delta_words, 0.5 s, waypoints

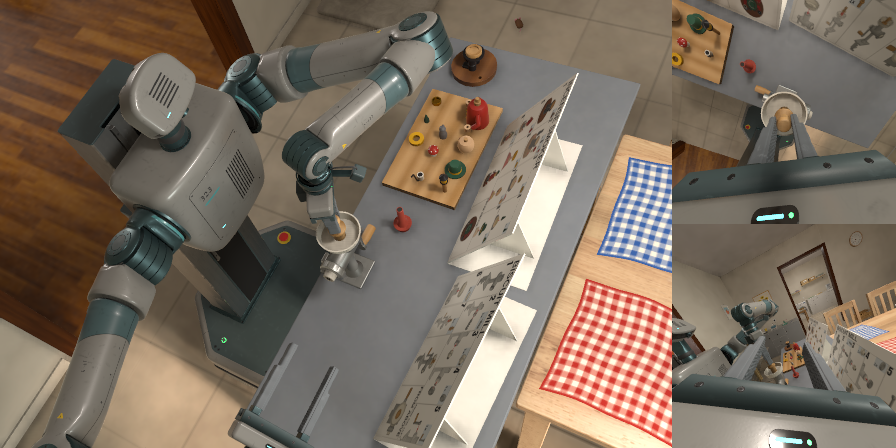R -254 1086 335, 46 0 89, 74 55 -39, 70. L -246 1240 685, -1 100 1, 4 1 -100, 26. Base. Camera 2275, -17 86 47, 98 19 0

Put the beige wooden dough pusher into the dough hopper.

R right 0 L down 32 tipaway 0 close 25 B500500500
